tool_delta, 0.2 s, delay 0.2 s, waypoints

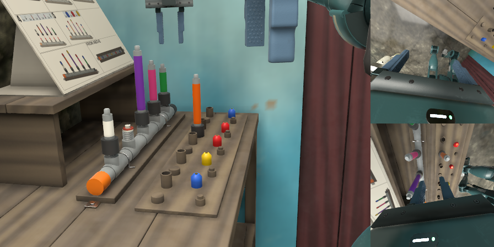R -38 95 1019, 0 100 0, 100 0 0, 36. L 77 44 407, 0 100 0, -2 0 100, 110. Base. Camera 365, -1 29 96, 100 4 0

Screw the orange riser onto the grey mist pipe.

R518538534500500469500 L500501500 B500500500
